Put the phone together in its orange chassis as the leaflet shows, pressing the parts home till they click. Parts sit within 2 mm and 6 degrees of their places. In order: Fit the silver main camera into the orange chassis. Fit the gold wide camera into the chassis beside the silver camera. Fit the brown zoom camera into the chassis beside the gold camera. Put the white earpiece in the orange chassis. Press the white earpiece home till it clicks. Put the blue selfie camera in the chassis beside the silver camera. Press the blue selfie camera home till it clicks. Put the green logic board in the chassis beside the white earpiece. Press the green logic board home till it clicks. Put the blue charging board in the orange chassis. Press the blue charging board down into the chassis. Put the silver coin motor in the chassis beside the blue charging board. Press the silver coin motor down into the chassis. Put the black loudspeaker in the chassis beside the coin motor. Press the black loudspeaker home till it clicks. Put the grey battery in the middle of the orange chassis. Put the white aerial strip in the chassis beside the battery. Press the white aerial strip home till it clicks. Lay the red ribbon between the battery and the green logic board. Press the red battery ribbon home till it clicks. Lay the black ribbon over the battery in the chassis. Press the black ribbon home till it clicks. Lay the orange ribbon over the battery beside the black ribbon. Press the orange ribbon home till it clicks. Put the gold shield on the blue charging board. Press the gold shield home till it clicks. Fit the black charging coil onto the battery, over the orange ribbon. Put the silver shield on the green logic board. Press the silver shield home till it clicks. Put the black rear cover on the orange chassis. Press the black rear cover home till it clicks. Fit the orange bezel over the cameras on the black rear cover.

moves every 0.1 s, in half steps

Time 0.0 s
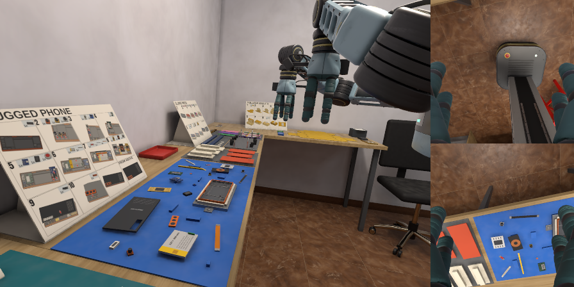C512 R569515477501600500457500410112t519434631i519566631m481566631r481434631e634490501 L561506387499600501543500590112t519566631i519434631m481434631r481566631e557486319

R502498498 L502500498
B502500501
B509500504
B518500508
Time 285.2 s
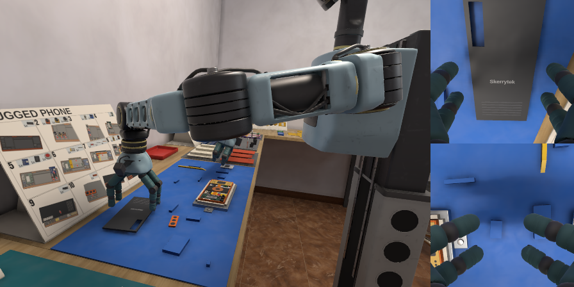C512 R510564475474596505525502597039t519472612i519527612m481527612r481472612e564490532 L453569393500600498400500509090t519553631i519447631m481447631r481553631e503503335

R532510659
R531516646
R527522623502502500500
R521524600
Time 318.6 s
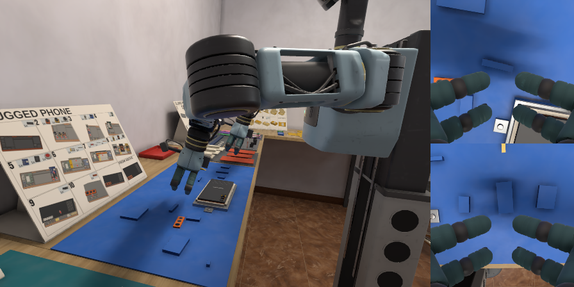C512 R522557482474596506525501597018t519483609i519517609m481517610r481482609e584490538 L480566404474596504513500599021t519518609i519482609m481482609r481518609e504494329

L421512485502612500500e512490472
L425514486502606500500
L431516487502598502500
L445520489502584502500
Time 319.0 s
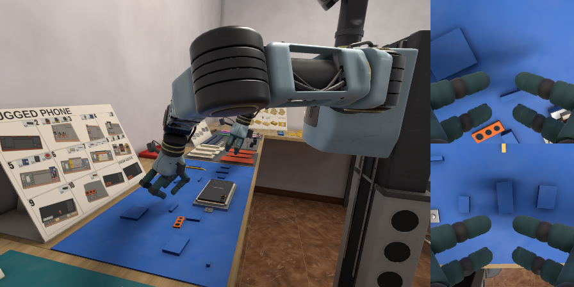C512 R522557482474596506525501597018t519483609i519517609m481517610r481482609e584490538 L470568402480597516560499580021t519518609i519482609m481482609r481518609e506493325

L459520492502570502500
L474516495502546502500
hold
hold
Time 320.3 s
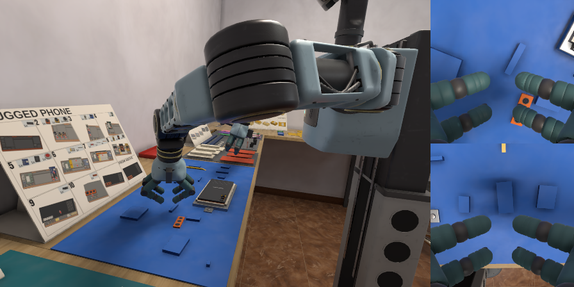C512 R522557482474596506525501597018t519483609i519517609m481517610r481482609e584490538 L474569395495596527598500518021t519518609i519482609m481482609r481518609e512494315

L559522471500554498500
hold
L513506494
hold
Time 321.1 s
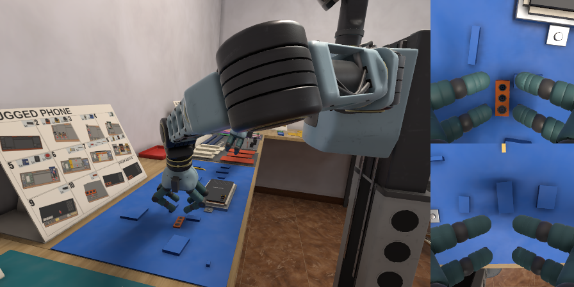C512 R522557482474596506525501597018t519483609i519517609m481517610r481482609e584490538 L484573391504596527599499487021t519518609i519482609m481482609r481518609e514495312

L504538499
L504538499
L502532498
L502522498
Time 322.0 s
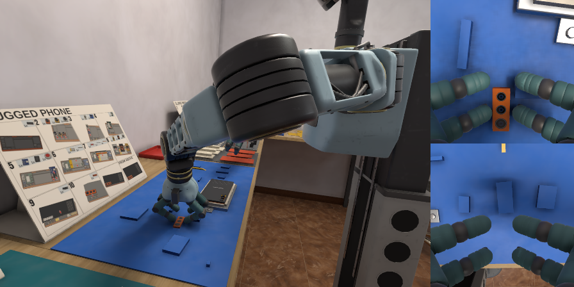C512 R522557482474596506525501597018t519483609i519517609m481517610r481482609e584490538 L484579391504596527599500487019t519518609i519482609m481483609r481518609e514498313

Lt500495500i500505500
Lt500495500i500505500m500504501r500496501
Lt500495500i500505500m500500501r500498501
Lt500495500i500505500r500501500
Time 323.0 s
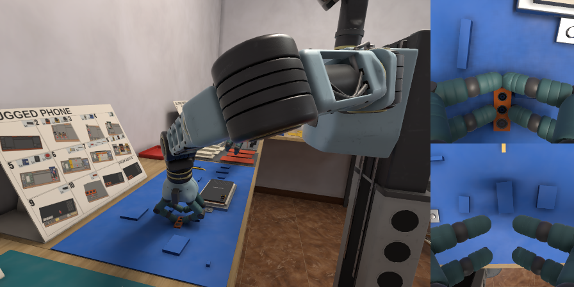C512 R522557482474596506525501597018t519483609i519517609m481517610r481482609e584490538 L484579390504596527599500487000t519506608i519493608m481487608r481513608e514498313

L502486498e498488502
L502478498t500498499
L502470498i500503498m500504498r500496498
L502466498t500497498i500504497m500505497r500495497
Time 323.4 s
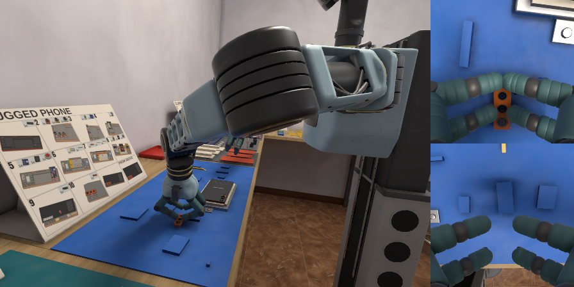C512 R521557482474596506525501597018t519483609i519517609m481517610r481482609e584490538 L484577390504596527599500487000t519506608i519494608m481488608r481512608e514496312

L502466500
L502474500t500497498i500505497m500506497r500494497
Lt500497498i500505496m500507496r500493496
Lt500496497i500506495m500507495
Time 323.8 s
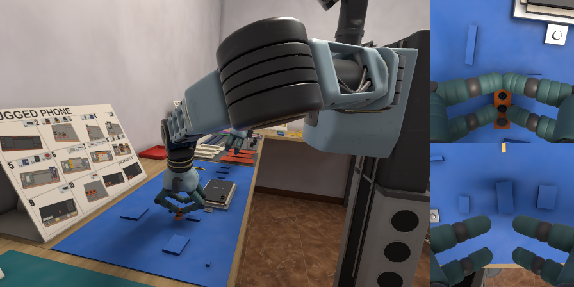C512 R522557482474596506525501597018t519483609i519517609m481517610r481482609e584490538 L485572390504596527599500487000t519506608i519494608m481488609r481512609e514494312

Li500506495m500508495r500492495
Li500507495m500508494r500492494
Lt500496497m500509494
Lr500492494
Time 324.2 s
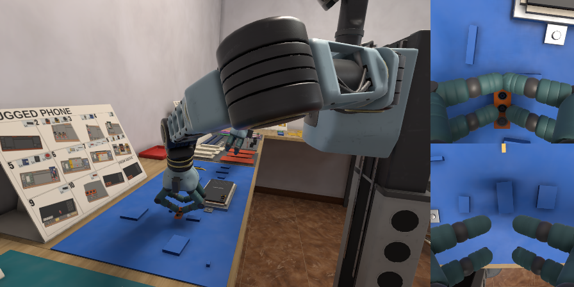C512 R522557482474596506525501597018t519483609i519517609m481517610r481482609e584490538 L485572390504596527599500487000t519506608i519494607m481489608r481511608e514494312

Lm500508494
hold
Lt500495497i500507495r500492495
Li500508495m500504498
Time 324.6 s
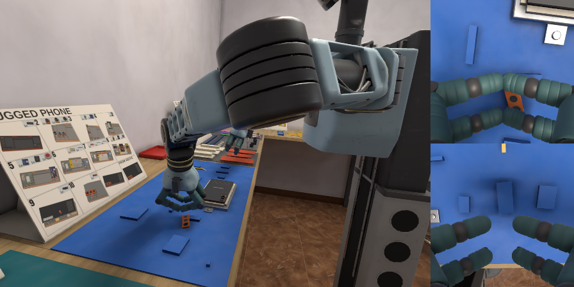C512 R522557482474596506525501597018t519483609i519517609m481517610r481482609e584490538 L485572390504596527599500487000t519505608i519494607m481494605r481506605e514494312

L504496503500502500500
L514484511500504500500t500494497
L530472526500506500500
L552466547498508500500r500496498
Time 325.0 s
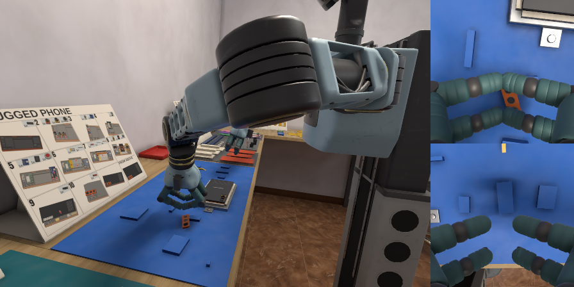C512 R521557482474596506525501597018t519483609i519517609m481517610r481482609e584490538 L486570392504596527599499485000t519505608i519494608m481494605r481506605e514494312

L571468567498510500500t500494496i500509494m500504498
L586476584498512500500
L594486594498514500500
L592498591498514500500
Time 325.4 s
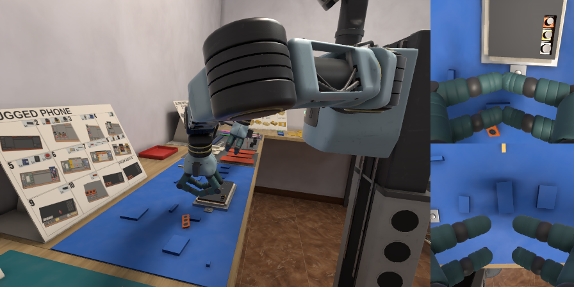C512 R522557482474596506525501597018t519483609i519517609m481517610r481482609e584490538 L497566404506597525598499480000t519505608i519494608m481494606r481506606e509493319

L586508582498512500500r500495497e461506578
L572518569500510500500
L557522552500508500500
L536518533
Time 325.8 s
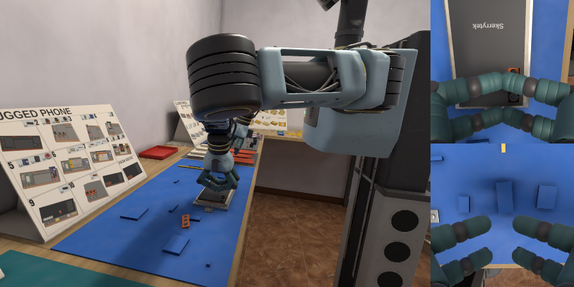C512 R522557483474596506525501597018t519483609i519517609m481517610r481482609e584490538 L509569416507597523597499474000t519505608i519494608m481494606r481506606e504494330

L519510516m500505497
hold
hold
hold
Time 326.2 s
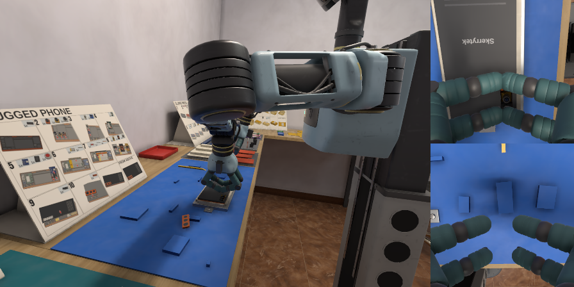C512 R522557482474596506525501597018t519483609i519517609m481517610r481482609e584490538 L511570418508597524596499473000t519505608i519494608m481494606r481506606e503495333

L482490488500490500500m500504497r500496497
L457480478502480500500t500499498i500504496m500500499r500500499
L424474459502466500500t500508500i500494500m500492502r500507502
L399474444502454500500t500512501i500488501m500488503r500512503
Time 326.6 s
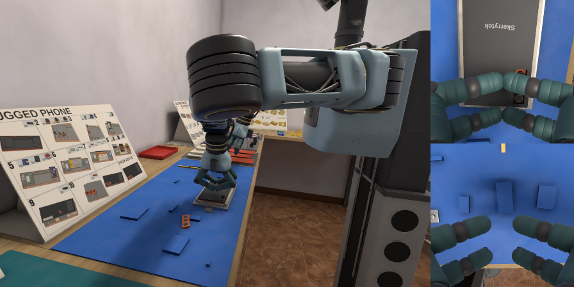C512 R522557483474596506525501597018t519483609i519517609m481517610r481482609e584490538 L504567414505597525599499484000t519509608i519492608m481491607r481509607e504494329

L378480434502444500500t500511501i500488501
L365488427502440500500
L358498424502438500500t500503500
L358506424502438502500m500498500e516496472
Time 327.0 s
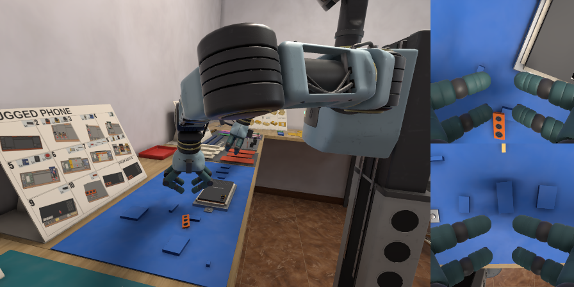C512 R522557482474596506525501597018t519483609i519517609m481517610r481482609e584490538 L483566403498596527599498516020t519518609i519482609m481483609r481518609e508493320

L365514427502440502500
L376520433500444502500
L396526445500452502500
L419530458499460504500
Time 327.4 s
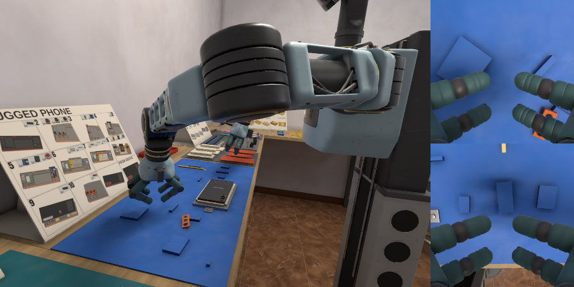C512 R522557482474596506525501597018t519483609i519517609m481517610r481482609e584490538 L464569393490596525590498543020t519518609i519482609m481482609r481518609e509494318

L448524474499472504500
hold
L491506494
hold
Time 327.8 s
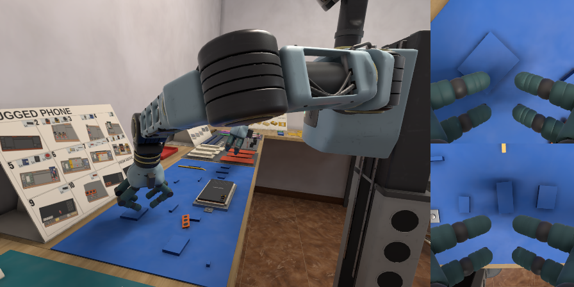C512 R522557482474596506525501597018t519483609i519517609m481517610r481482609e584490538 L459572390487596524586499552020t519518609i519482609m481482609r481518609e509495319

hold
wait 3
L502498502
hold
hold
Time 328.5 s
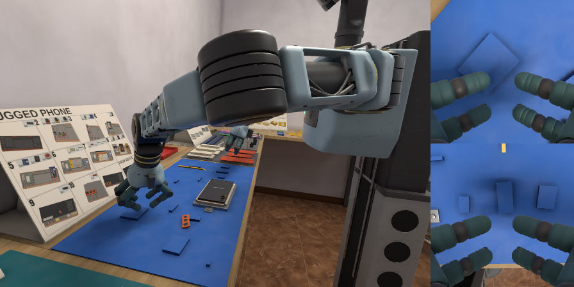C512 R522557482474596506525501597018t519483609i519517609m481517610r481482609e584490538 L459572391486596523586500552020t519518609i519482609m481482609r481518609e509495319

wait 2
L502490498t500507500i500494500m500494500r500507500
L502478498
L502464498i500494500
L502454500t500503501i500496501m500496501r500504501
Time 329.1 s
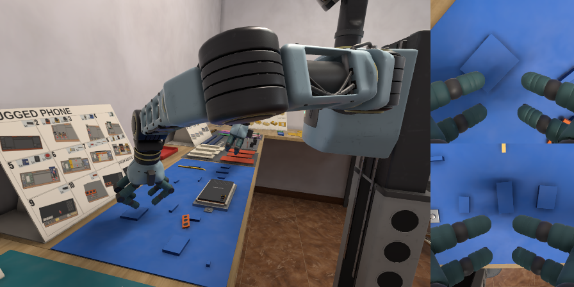C512 R522557482474596506525501597018t519483609i519517609m481517610r481482609e584490538 L459569391486596523586500552032t519524609i519477609m481477609r481524609e509494319

L502454500t500513511i500485512m500485512r500515512
L502458500t500521520i500475522m500475522r500524522
Lt500529519i500472519m500472519r500528519
L500484498
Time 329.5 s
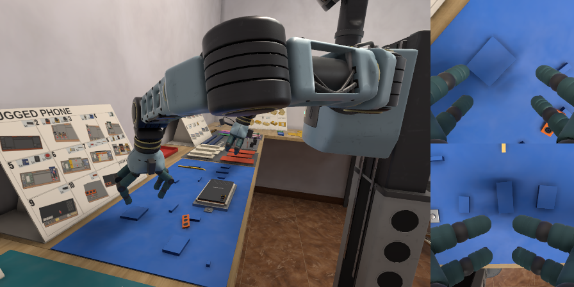C512 R522557482474596506525501597018t519483609i519517609m481517610r481482609e584490538 L459563391486596524586500552074t519545628i519455628m481456627r481545627e510492318

Li500487504m500486504r500514504
Lt500505500i500493501
Lt500502500
Lm500499500r500501500
L504498501500502500500t500493500i500506500m500506500r500494500
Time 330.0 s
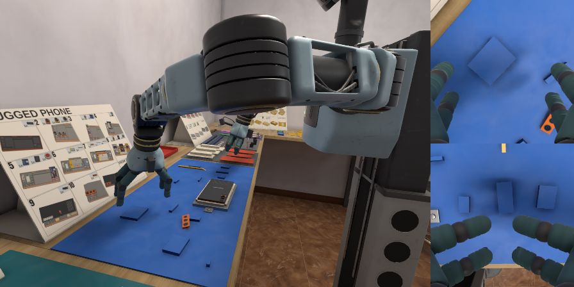C512 R522557482474596506525501597018t519483609i519517609m481517610r481482609e584490538 L459562391486596523586500552099t519558631i519442631m481442631r481558631e510492318

L518492499500510500500t500487500i500512500m500512500r500488500
L537486499500522500500t500487500i500512500m500512500r500488500
L570488497502538500500t500488491i500512495m500511496r500489496
L598498499502552500500t500486485i500512488m500511489r500488489
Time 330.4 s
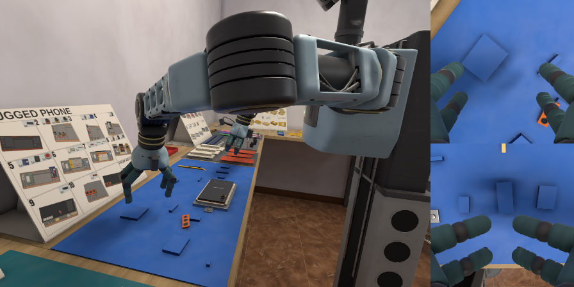C512 R521557482474596506525501597018t519483609i519517609m481517610r481482609e584490538 L463560391488596525590500543073t519544630i519454631m481454631r481546631e511491316

L616518498500560500500t500485483i500517482m500515484r500485484e528502463
L622536499500562500500t500488487i500514484m500515484r500485484e524508470
L606550500500556498500t500491491i500511488m500512487r500488487e516510481
L582554499500546498500t500491495i500509492m500509491r500491491
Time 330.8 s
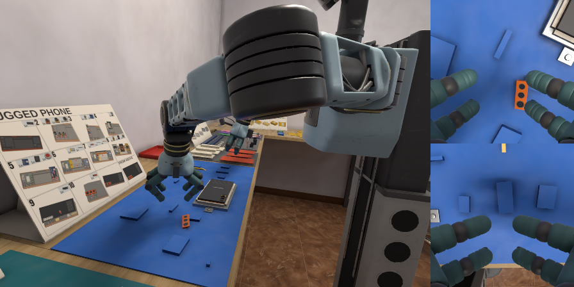C512 R522557482474596506525501597018t519483609i519517609m481517610r481482609e584490538 L481565391496596527599501513040t519527612i519471613m481470614r481529614e515492310

L551540500500530498500t500491498i500508496m500509495r500492495
Lt500497499i500508498m500509497r500491497
Lt500496500i500504499m500503499r500497499
Lt500499499i500501499m500501499r500499499
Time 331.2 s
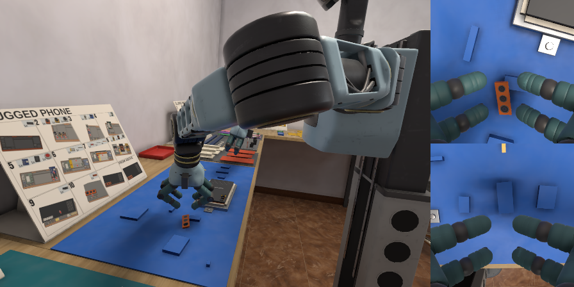C512 R521557482474596506525501597018t519483609i519517609m481517610r481482609e584490538 L487570391500596528600500500025t519520609i519480609m481479609r481521609e516494310

Lt500496499i500503498m500503498r500497498
Lt500499500i500502500m500503500r500497500
L500502500500498498500t500498499i500504498m500504498r500496498
L498518498501488486500t500500501i500499501m500500501r500500501
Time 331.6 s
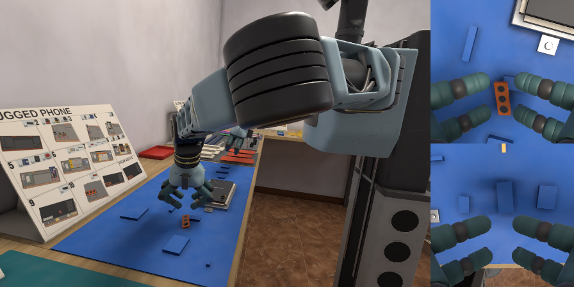C512 R522557482474596506525501597018t519483609i519517609m481517610r481482609e584490538 L487570391500596528600500500020t519518609i519482608m481481608r481519608e516494310

L496534497503478474500i500500501m500500501r500500501
L499546496503476472500t500501501r500500501
L499546496504480478500
L501536496
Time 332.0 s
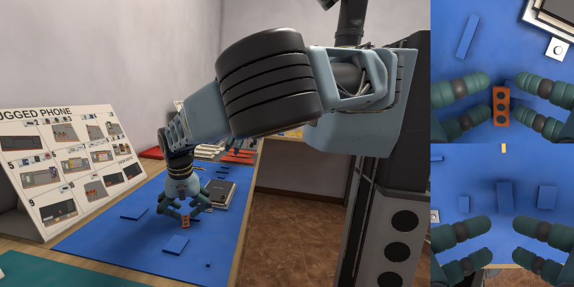C512 R521557482474596506525501597018t519483609i519517609m481517610r481482609e584490538 L487577391510595530598486512020t519518609i519482609m481481609r481518609e515496312

L502524498t500495500i500505500m500505500r500495500
L502514498
Lt500495500i500505500m500505500r500495500
Lt500495500i500505500m500502500r500500501
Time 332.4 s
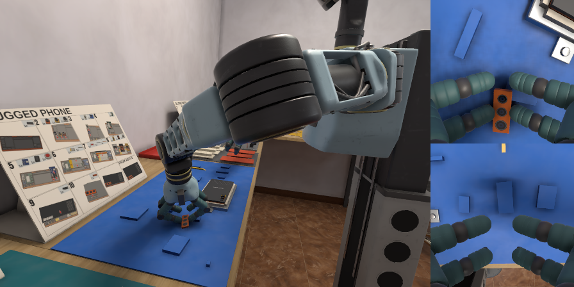C512 R522557482474596506525501597018t519483609i519517609m481517610r481482609e584490538 L487579391511595531598485513012t519513609i519486609m481485608r481515609e514498312

Lt500495500i500505500m500499501r500501500
Lt500495500i500505500
Lt500495500i500505500m500499501
Lt500495500i500505500
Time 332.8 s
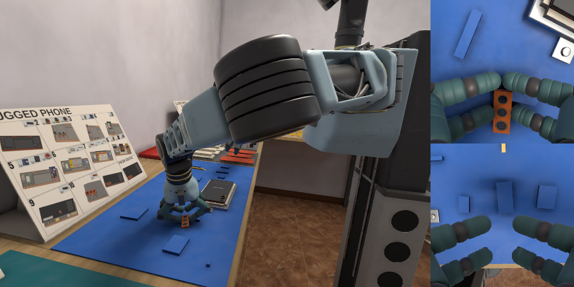C512 R522557482474596506525501597018t519483609i519517609m481517610r481482609e584490538 L487579391511595531598485513000t519507609i519492609m481485608r481516609e514498312

Lt500498500i500503500
Lt500499498i500502498m500502500r500497498
L504500499t500498496i500505495m500505498r500493496
L504496499t500495495i500508493m500509496r500490494
L502488498i500507494
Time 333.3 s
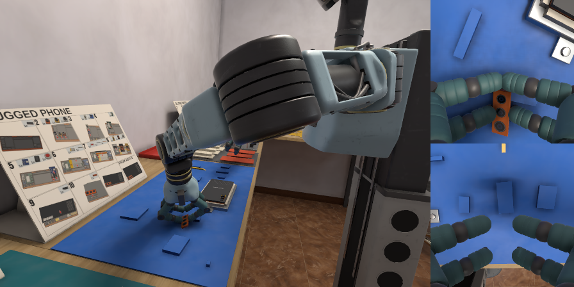C512 R522557482474596506525501597018t519483609i519517609m481517610r481482609e584490538 L487579391511595531598485513000t519506608i519494608m481487607r481513607e514498312

L502478498t500496498i500506496m500506497r500495498
L500470498t500496498r500495498
L500466500t500496497i500506495m500507494
L502466500t500495497i500507495m500508494r500495498
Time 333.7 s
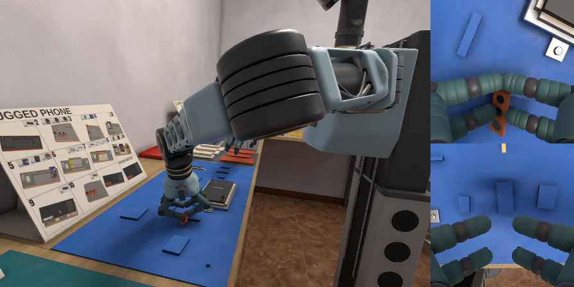C512 R522557482474596506525501597018t519483609i519517609m481517610r481482609e584490538 L487576390511595531598485513000t519505608i519494608m481487609r481510606e515497311

L502474498
hold
hold
hold
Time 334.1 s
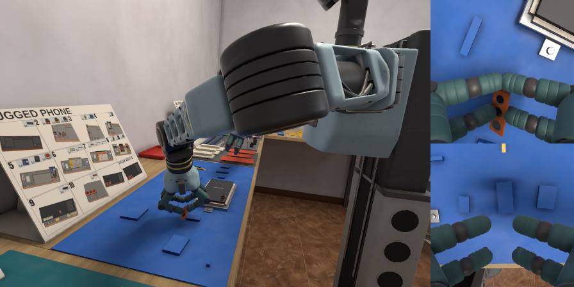C512 R522557482474596506525501597018t519483609i519517609m481517610r481482609e584490538 L487572390511595531598485513000t519505608i519494608m481487609r481510605e515496310

hold
L504494503500482500500
L509488508500460502500
L516482513499434504500
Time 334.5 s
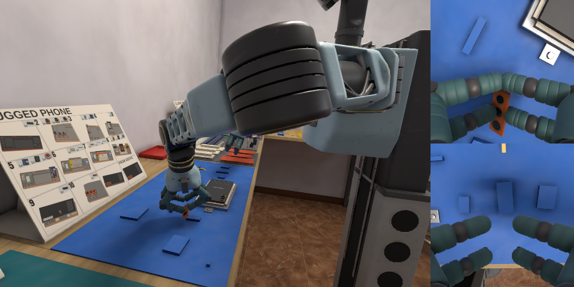C512 R521557482474596506525501597018t519483609i519517609m481517610r481482609e584490538 L487571391507595531596485525000t519505608i519494608m481487609r481510605e516495310

L523478519499412506500
L528478522497396506500
L532480525497384506500e490494510
L535484527497380506500
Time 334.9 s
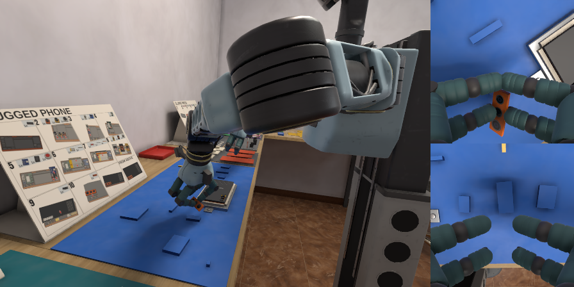C512 R522557482474596506525501597018t519483609i519517609m481517610r481482609e584490538 L490568394490595529575488565000t519505608i519494608m481487609r481510605e517495309

L535486527497376506500
L537488530497376506500
L537492528495376505500
L539496528493376503500
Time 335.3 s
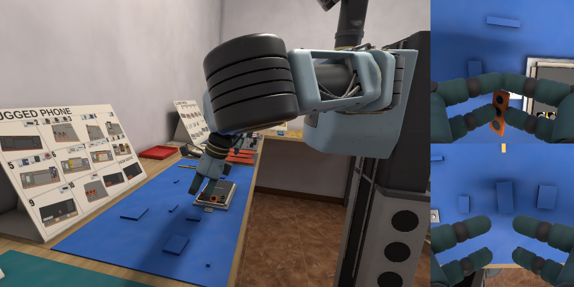C512 R522557482474596506525501597018t519483609i519517609m481517610r481482609e584490538 L496567398472595511511492599000t519505608i519494608m481487609r481509605e511497317

L539498528493376503500
L541500528494376501500
L541502528494376501500
L541506528492376498500e478540602
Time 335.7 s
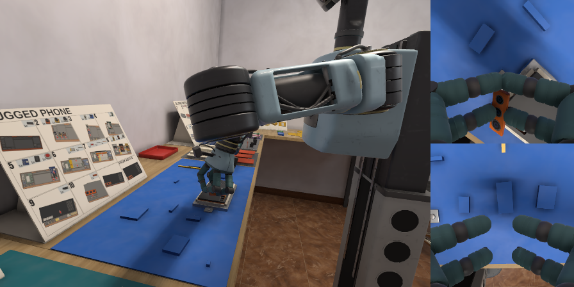C512 R522557482474596506525501597018t519483609i519517609m481517610r481482609e584490538 L502567402473595488447495585000t519505608i519494608m481487609r481509605e504503332

L542510526493378497500e486536591
L538514524494384497500e489518577
L535514521494392497500e495516560
L528514516496408497500e498516540
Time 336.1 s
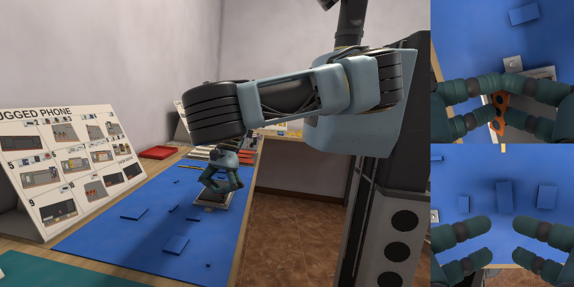C512 R522557483474596506525501597018t519483609i519517609m481517610r481482609e584490538 L508569406487595472408499538000t519505608i519494608m481487609r481509605e502507345

L522514512499424496500e501512527
L515510507500450498500e500504512
Le498496508
hold
